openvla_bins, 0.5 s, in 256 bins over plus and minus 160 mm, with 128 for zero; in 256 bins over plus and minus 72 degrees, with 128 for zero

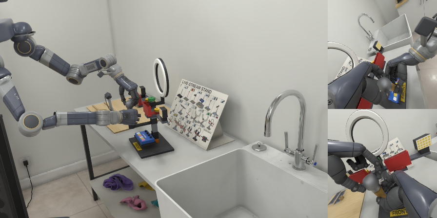R -168 28 1714, -4 7 100, 99 -10 4, 18, tips 15 29 124, 20 62 126, 4 62 125, -13 57 122, -27 58 109. L -174 -29 1697, 7 93 37, -87 -12 48, 33, tips 16 -23 124, 23 -71 125, 6 -71 125, -10 -41 58, -21 -40 52. Base. Camera 828, -8 -93 -36

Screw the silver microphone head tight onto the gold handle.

128 128 128 128 128 128 7 128 128 128 128 128 128 128 128 128 128 128 128 128 128 128 128 128 128 134 198 154 101 128 140 130 129 122 129 128 122 129 128 128 129 128 128 128 128 128 128
